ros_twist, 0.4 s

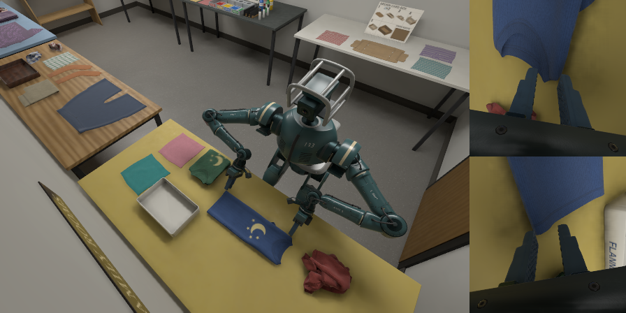R 403 -201 55, 62 -1 -78, 78 2 62, 25. L 387 198 52, 63 0 -78, -77 -3 -63, 25. Base. Camera 846 252 1125, -46 -41 -78, -65 76 -2

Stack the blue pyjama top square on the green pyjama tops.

right_twist: {linear: {x: -0.005, y: 0.004, z: 0.012}, angular: {x: -0.01, y: 0.06, z: 0.03}}
right_gripper: {position: 0.025}
left_twist: {linear: {x: -0.001, y: 0.000, z: 0.001}, angular: {x: 0.00, y: 0.01, z: 0.00}}
left_gripper: {position: 0.025}
cmd_vel: {linear: {x: 0.000, y: 0.000}, angular: {z: 0.000}}
